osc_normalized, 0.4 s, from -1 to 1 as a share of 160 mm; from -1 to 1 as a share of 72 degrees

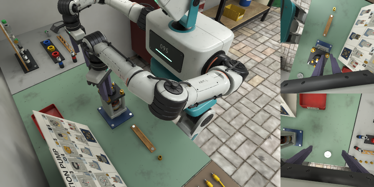R 378 -361 192, 0 0 -100, 4 -100 0, 128. L 400 -49 203, 0 0 -100, 85 53 0, 24. Base. Camera 574 458 815, -36 -54 -76, -82 57 -1

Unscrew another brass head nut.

[0.000, 0.000, 0.000, 0.000, 0.000, 0.000, -1.00, -0.005, 0.003, -0.106, 0.000, 0.000, 0.000, 0.62, 0.000, 0.000, 0.000]
